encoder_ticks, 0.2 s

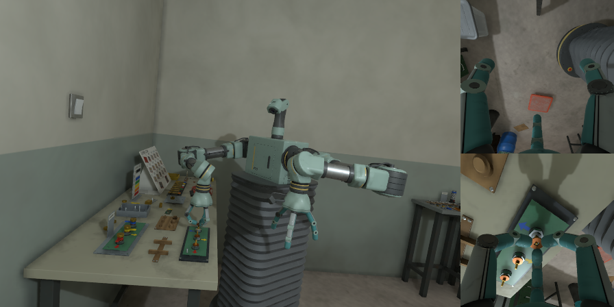R joints 80 10 -92 97 -134 106 81, 441 30 47, 0 0 -100, -90 44 0, 17, tips 0 -18 132, 14 8 133, -14 8 133. L joints 74 90 -69 131 -125 114 -82, 301 423 150, 0 0 -100, 7 -100 0, 142, tips 0 82 147, 71 -41 147, -71 -41 147. Torso joints 343. Base. Camera 954 973 488, -55 -83 -11, -83 54 11
2959,2158,1000,3157,526,3253,2968,17,0,-18,132,14,8,133,-14,8,133,2892,3074,1258,3544,630,3348,1113,142,0,82,147,71,-41,147,-71,-41,147,343,0,0,2048

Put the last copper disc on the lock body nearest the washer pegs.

2952,2157,996,3152,521,3247,2968,2,0,-15,131,10,4,130,-10,5,130,2892,3074,1258,3544,630,3348,1113,142,0,82,147,71,-41,147,-71,-41,147,343,0,0,2048
